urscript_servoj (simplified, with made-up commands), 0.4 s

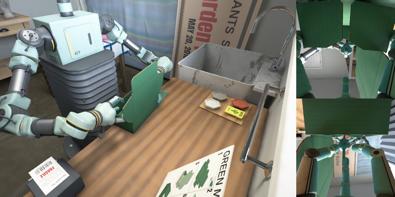R joints 49 43 -46 87 -82 89 22, 489 -118 885, -14 92 -37, -88 5 46, 33, tips 0 -25 147, 21 12 147, -21 12 147. L joints 29 38 -31 104 -91 70 45, 466 69 863, 8 -96 -26, 82 21 -52, 142, tips 0 96 138, 82 -48 139, -80 -46 141. Torso joints 283. Base. Camera 931 -494 1362, -49 63 -60, 79 61 0
right: servoj([0.8552, 0.7492, -0.7961, 1.5249, -1.4382, 1.5515, 0.3865])
right: rq_move(196)
right: set_thumb([0.000, -0.025, 0.147])
right: set_index([0.021, 0.012, 0.147])
right: set_middle([-0.021, 0.012, 0.147])
left: servoj([0.5114, 0.6669, -0.5369, 1.8130, -1.5919, 1.2282, 0.7828])
left: rq_move(0)
left: set_thumb([0.000, 0.096, 0.138])
left: set_index([0.082, -0.048, 0.139])
left: set_middle([-0.080, -0.046, 0.141])
set_torso([0.283])
set_base([0.000, 0.000, 0.0000])

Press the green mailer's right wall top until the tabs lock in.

right: servoj([0.8545, 0.7496, -0.7958, 1.5263, -1.4382, 1.5508, 0.3871])
right: set_index([0.021, 0.013, 0.147])
left: servoj([0.6012, 0.6419, -0.5874, 1.6816, -1.5412, 1.3511, 0.6356])
left: set_thumb([0.000, 0.093, 0.140])
left: set_index([0.079, -0.044, 0.141])
left: set_middle([-0.080, -0.045, 0.141])
set_base([0.000, 0.000, 0.0001])
